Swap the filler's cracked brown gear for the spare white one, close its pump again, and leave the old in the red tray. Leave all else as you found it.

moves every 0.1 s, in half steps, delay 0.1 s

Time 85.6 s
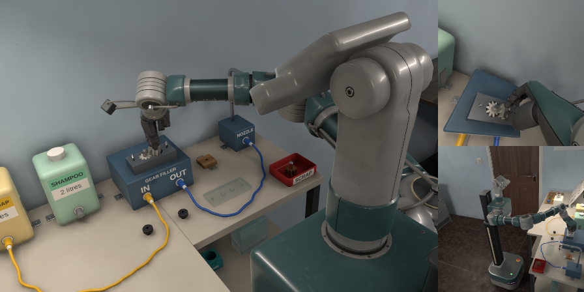C532 R446634468500600500473500596003t515537624i524556625m506554625r490543556l478542551e537588434

R499500496
R496500495
R495500496500504500500
R497500500500512500500
R500500500500516500500
R503500500500512500500
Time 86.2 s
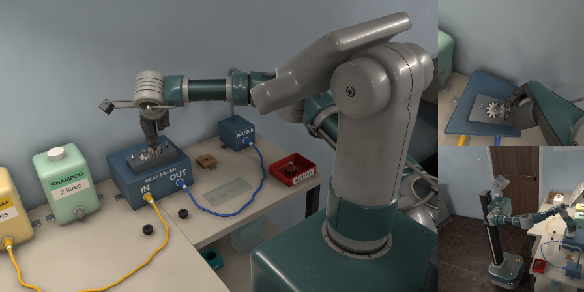C532 R446634468500600500476500597003t515537624i524556625m506554625r490543556l478542551e535588433

R504500499502502499500
R505500496502488499500
R504500495500480500500
R501500492500476500500
R500502490500480500500
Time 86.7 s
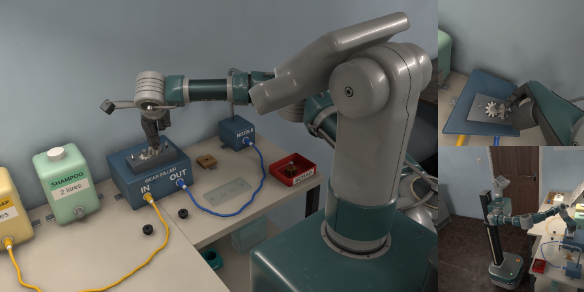C532 R446634468500600500474500596003t516537624i524556625m506554625r490543556l478542551e537588434

R497502490500488500500
R495502494500500500500
R494502495499512498500
R496502498499516498500
R499502498500510500500
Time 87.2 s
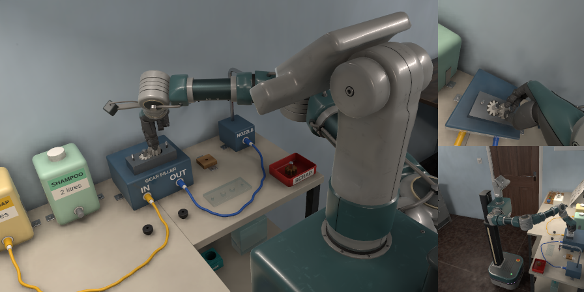C532 R446634467500600500468500595003t515537624i524557625m506554625r490543556l478542551e537588434

R503502498
R503500498500502500500
hold
R499500496
hold
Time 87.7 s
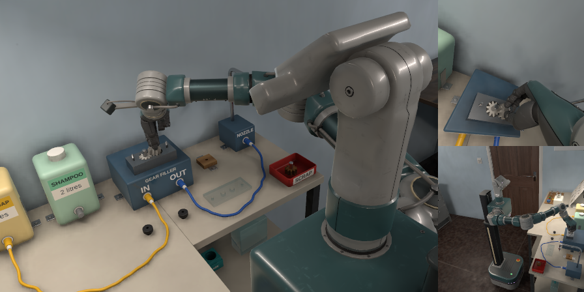C532 R446634468500600500473500596003t515537624i524556625m506554625r490543556l478542551e537588434

R500502497
R500506497
R500510497
R499514496
R499500498500500500500
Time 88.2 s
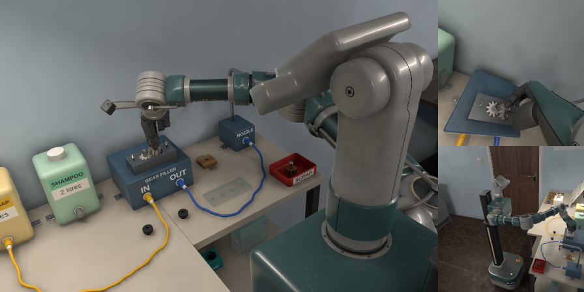C532 R446634468500600500473500596003t515537624i524556625m506554625r490543556l478542551e537588434

R500500497
hold
R499500496
hold
hold
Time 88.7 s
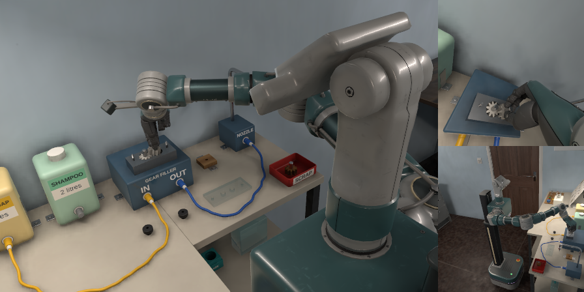C532 R446634468500600500473500596003t515537624i524556625m506554625r490543556l478542551e537588434

R499496496
R500494497
R502494499501496494500
R501496502501494492500
R500498500
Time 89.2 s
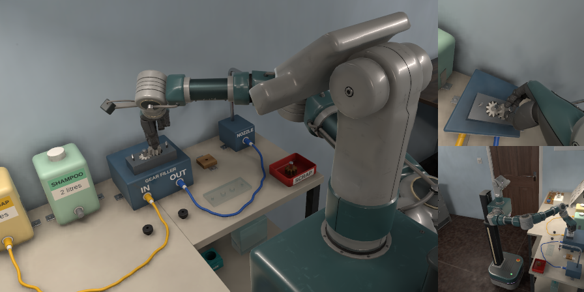C532 R446634468501600500472500596003t515537624i524556625m506554625r490543556l478542551e536588434

hold
R502498499502500499500
hold
hold
hold
